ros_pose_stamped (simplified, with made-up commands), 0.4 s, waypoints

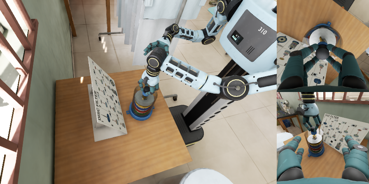R 457 -178 299, 70 65 -29, 68 -73 0, 110, tips 19 -63 131, 19 63 131, -19 63 131, -19 -63 131. L 556 3 241, -1 0 -100, -48 88 0, 20, tips 18 17 131, 19 -19 131, -19 -17 131, -19 17 131. Base. Camera 808 396 848, -27 -52 -81, -95 28 13
right_pose: {position: {x: 0.4567, y: -0.1784, z: 0.2989}, orientation: {x: -0.747, y: -0.297, z: -0.554, w: 0.218}}
right_gripper: {position: 0.1099}
right_thumb: {thumb_x: 0.0186, thumb_y: -0.0629, thumb_z: 0.1309}
right_index: {index_x: 0.0186, index_y: 0.0633, index_z: 0.1309}
right_middle: {middle_x: -0.0186, middle_y: 0.0628, middle_z: 0.1314}
right_ring: {ring_x: -0.0186, ring_y: -0.0626, ring_z: 0.1313}
left_pose: {position: {x: 0.5560, y: 0.0026, z: 0.2413}, orientation: {x: 0.246, y: -0.969, z: 0.001, w: 0.003}}
left_gripper: {position: 0.0198}
left_thumb: {thumb_x: 0.0182, thumb_y: 0.0171, thumb_z: 0.1315}
left_index: {index_x: 0.0186, index_y: -0.0189, index_z: 0.1315}
left_middle: {middle_x: -0.0186, middle_y: -0.0166, middle_z: 0.1312}
left_ring: {ring_x: -0.0186, ring_y: 0.0168, ring_z: 0.1308}
base: {forward: 0.0000, left: 0.0000, turn_left: 0.000}

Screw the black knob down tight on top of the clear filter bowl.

right_pose: {position: {x: 0.4565, y: -0.1783, z: 0.2990}, orientation: {x: -0.747, y: -0.297, z: -0.554, w: 0.217}}
right_gripper: {position: 0.1093}
right_thumb: {thumb_x: 0.0186, thumb_y: -0.0626, thumb_z: 0.1307}
right_index: {index_x: 0.0186, index_y: 0.0632, index_z: 0.1304}
right_middle: {middle_x: -0.0186, middle_y: 0.0625, middle_z: 0.1314}
right_ring: {ring_x: -0.0186, ring_y: -0.0623, ring_z: 0.1314}
left_pose: {position: {x: 0.5554, y: 0.0025, z: 0.2406}, orientation: {x: -0.093, y: -0.996, z: 0.001, w: 0.001}}
left_gripper: {position: 0.0000}
left_thumb: {thumb_x: 0.0183, thumb_y: 0.0034, thumb_z: 0.1260}
left_index: {index_x: 0.0186, index_y: 0.0023, index_z: 0.1225}
left_middle: {middle_x: -0.0186, middle_y: 0.0017, middle_z: 0.1233}
left_ring: {ring_x: -0.0186, ring_y: -0.0005, ring_z: 0.1237}
base: {forward: 0.0002, left: 0.0000, turn_left: 0.000}
